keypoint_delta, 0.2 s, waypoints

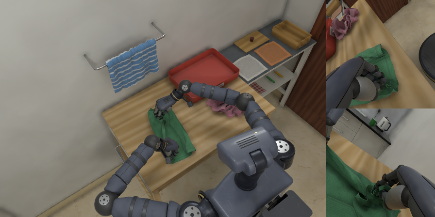R -107 1223 818, -28 95 -13, -86 -31 -40, 0, tips 11 54 118, 24 57 126, 2 61 127, -13 51 122, -28 53 109. L -62 1245 590, -12 99 -8, -81 -14 -57, 0, tips 14 -53 118, 23 -58 125, 2 -57 126, -13 -51 122, -28 -53 109. Base. Camera 2099, -7 81 58, 100 8 0

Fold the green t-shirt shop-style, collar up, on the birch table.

R494506502504502502497499498t509524484i495476489m502484492r500499500l500501500 L497502500t507475483i497524489m502512493r500499500l500500500 B500500500
